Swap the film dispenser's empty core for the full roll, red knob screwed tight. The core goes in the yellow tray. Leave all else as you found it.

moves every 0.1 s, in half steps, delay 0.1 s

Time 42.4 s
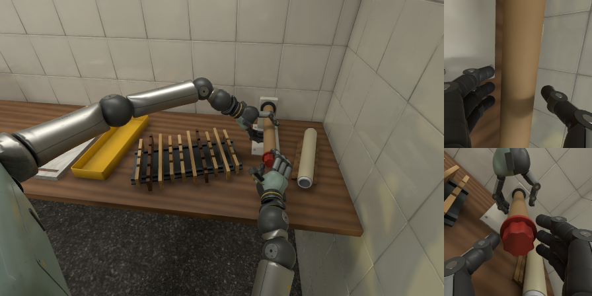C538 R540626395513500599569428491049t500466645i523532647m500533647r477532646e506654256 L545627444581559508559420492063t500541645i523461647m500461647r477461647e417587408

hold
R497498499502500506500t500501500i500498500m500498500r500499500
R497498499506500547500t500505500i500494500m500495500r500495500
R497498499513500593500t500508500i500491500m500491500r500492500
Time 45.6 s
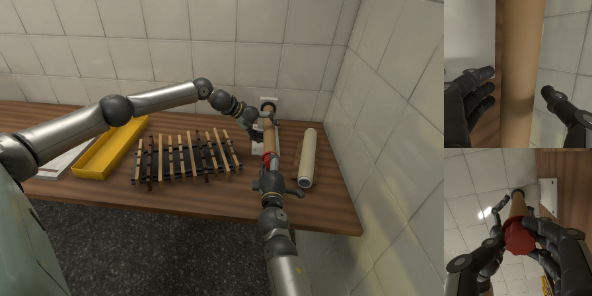C538 R540625395514499599514599499032t500477644i523514645m500527647r477516645e535617247 L545627444581559508559420491063t500541645i523461647m500461647r477461647e417587408

R497502492483498383500
R499502492484498387500
R500500494490500431500
hold
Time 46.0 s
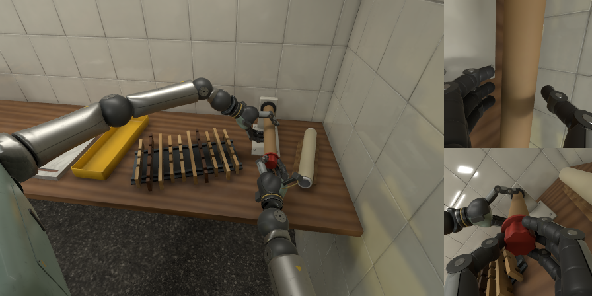C538 R539625393513500599582556489032t500477644i523514645m500527647r477516645e537612247 L544627444581559508559420492063t500541645i523461647m500461647r477461647e417587408

R501500497499500496500
R501500497500500500500
hold
R501500496t500520492i500496499m500480494r500495498 Lt500498500i500502500m500502500r500502500
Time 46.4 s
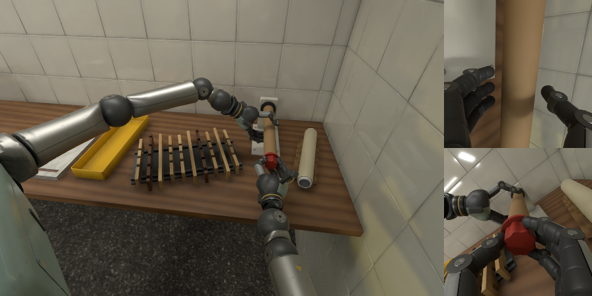C538 R539625393513500599585552489032t500477644i523514645m500527647r477516645e537612247 L545627444581559508559420492063t500541645i523461647m500461647r477461647e417587408

R499500485t500527487i500492497m500476492r500491496 Lt500495500i500505500m500505500r500505500
R498500471t500528487r500490496 L499496498t500491500i500509500m500509500r500509500
R494500449t500528487i500491497m500474492 L499496496502498499500t500489500i500511500m500511500r500511500
R491500429t500528487m500474491r500489496 Lt500488500i500512500m500512500r500512500
